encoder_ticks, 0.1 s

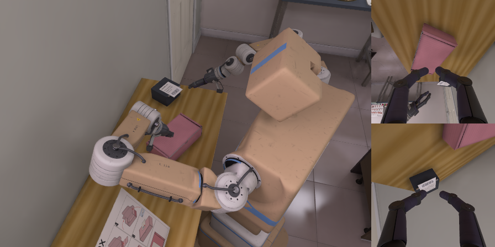R joints 83 55 -94 114 -32 -28 53, 517 -214 156, 67 37 -65, 0 87 49, 26, tips 0 -22 146, 0 21 146. L joints 118 36 -116 117 -44 6 19, 407 124 198, 20 -43 -88, 90 43 0, 13, tips 0 13 146, 0 -17 146. Torso joints 506. Base. Camera -91 583 1067, 41 -50 -77, -77 -64 1
2988,2676,973,3345,1680,1727,2648,26,0,-22,146,0,21,146,3387,2455,731,3381,1543,2116,2268,13,0,13,146,0,-17,146,506,0,0,2048

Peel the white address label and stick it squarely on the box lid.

2856,2720,995,3350,1924,1686,2650,26,0,-22,146,0,21,146,3386,2454,730,3379,1544,2117,2267,5,0,8,146,0,-13,146,506,0,0,2048
